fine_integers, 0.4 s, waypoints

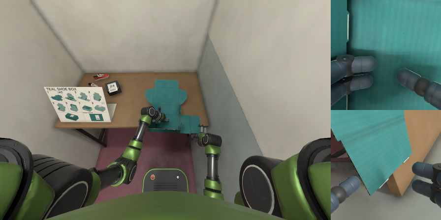R 438 -257 43, 80 -5 -60, 57 -25 78, 60, tips 0 -39 137, 12 38 139, -12 38 139. L 528 39 19, 20 0 -98, -5 -100 -1, 23, tips 0 20 129, 12 -19 131, -12 -22 132. Base. Head 0 57. Camera 101 0 857, 54 0 -84, 0 -100 0
43777,-25722,4289,19054,14388,9051,5989,0,-3898,13736,1151,3805,13890,-1152,3797,13855,52760,3919,1899,-31205,829,-3234,2308,0,1998,12920,1152,-1874,13068,-1151,-2165,13166,0,0,0,-4,9960

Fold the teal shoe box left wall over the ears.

42968,-25231,1218,16422,15719,8614,5897,0,-3915,13740,1151,3797,13897,-1151,3818,13860,52662,4056,-206,-31279,829,-3389,2400,0,2020,12930,1151,-1853,13030,-1151,-2165,13227,-15,-45,2,-13,9961
